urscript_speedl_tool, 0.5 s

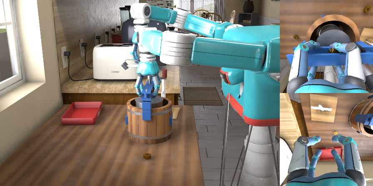R 2 267 1480, 0 100 1, -80 1 -61, 44, tips 0 -29 123, 28 0 123, 0 28 123, -29 0 123. L 23 350 1217, 0 100 0, -60 0 80, 46, tips 0 30 122, 30 0 122, 0 -30 122, -29 0 122. Base. Camera 534, -1 28 96, 100 3 0

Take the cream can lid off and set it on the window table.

speedl(in_tool([0.002, 0.001, 0.001, 0.00, 0.00, 0.00]), a=5) # right
rq_move(166) # right
set_thumb([0.000, 0.000, 0.000]) # right
set_index([0.000, 0.000, 0.000]) # right
set_middle([0.000, 0.000, 0.000]) # right
set_ring([0.000, 0.000, 0.000]) # right
speedl(in_tool([-0.001, -0.001, -0.096, -0.03, -0.02, 0.00]), a=5) # left
rq_move(191) # left
set_thumb([0.000, 0.000, 0.000]) # left
set_index([0.000, 0.000, 0.000]) # left
set_middle([0.000, 0.000, 0.000]) # left
set_ring([0.000, 0.000, 0.000]) # left
set_base([0.000, 0.000, 0.000])
